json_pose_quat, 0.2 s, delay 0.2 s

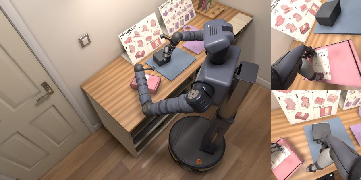R 438 -228 1012, 12 56 -82, 44 -77 -46, 62, tips 15 -6 124, 15 99 126, 6 44 74, -10 40 66, -22 39 59. L 547 -44 914, -6 11 -99, -48 87 13, 72, tips 15 -4 124, 21 -90 125, 4 -91 126, -13 -91 121, -27 -92 108. Base. Camera 29 816 2184, 33 -47 -82, -89 -45 -11
{"right": {"position": [0.438, -0.228, 1.012], "rotation": [0.275, -0.932, -0.200, -0.122], "gripper": 0.062, "thumb": [0.015, -0.006, 0.124], "index": [0.015, 0.099, 0.126], "middle": [0.006, 0.044, 0.074], "ring": [-0.010, 0.040, 0.066], "little": [-0.022, 0.039, 0.059]}, "left": {"position": [0.547, -0.044, 0.914], "rotation": [0.014, 0.251, -0.966, -0.061], "gripper": 0.072, "thumb": [0.015, -0.004, 0.124], "index": [0.021, -0.090, 0.125], "middle": [0.004, -0.091, 0.126], "ring": [-0.013, -0.091, 0.121], "little": [-0.027, -0.092, 0.108]}, "base": [0.000, 0.000, 0.000]}

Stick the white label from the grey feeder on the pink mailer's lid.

{"right": {"position": [0.438, -0.226, 1.012], "thumb": [0.015, -0.006, 0.125], "little": [-0.021, 0.039, 0.059]}, "left": {"position": [0.547, -0.043, 0.901], "rotation": [0.014, 0.251, -0.966, -0.060], "middle": [0.004, -0.091, 0.125]}}
